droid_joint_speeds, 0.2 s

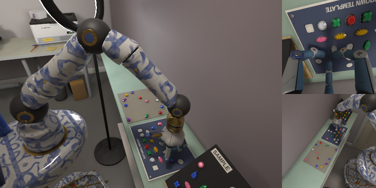R joints 30 42 -22 95 20 47 -85, 406 -359 866, -1 0 -100, 91 42 -1, 23, tips 0 -20 132, 17 9 132, -16 9 132. Torso joints 524. Base. Camera 43 -568 1467, 55 58 -60, 73 -68 1

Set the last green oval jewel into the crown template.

[-0.33, -0.21, 0.10, 0.29, -0.14, -0.13, 0.03, 0.84, 0.000, 0.000, 0.000, 0.000, 0.000, 0.000, 0.000, 0.000, 0.000, 0.000, 0.000, 0.000, 0.00]
